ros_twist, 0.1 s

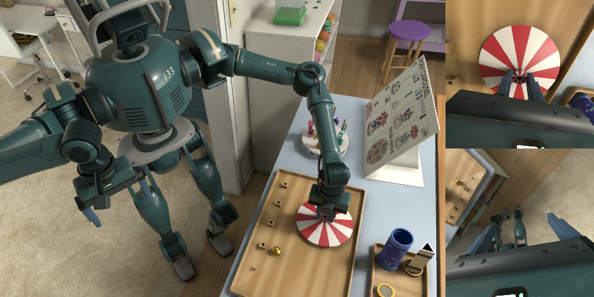R 365 -200 373, 0 0 -100, 0 -100 0, 110. L 524 311 48, 0 0 -100, 84 55 0, 29. Base. Camera 850 -165 940, -63 30 -72, 53 84 -11

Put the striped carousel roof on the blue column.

right_twist: {linear: {x: 0.000, y: 0.000, z: 0.000}, angular: {x: 0.00, y: 0.00, z: 0.00}}
right_gripper: {position: 0.110}
left_twist: {linear: {x: -0.017, y: 0.012, z: 0.230}, angular: {x: 0.00, y: 0.00, z: 0.00}}
left_gripper: {position: 0.000}
cmd_vel: {linear: {x: 0.000, y: 0.000}, angular: {z: 0.00}}
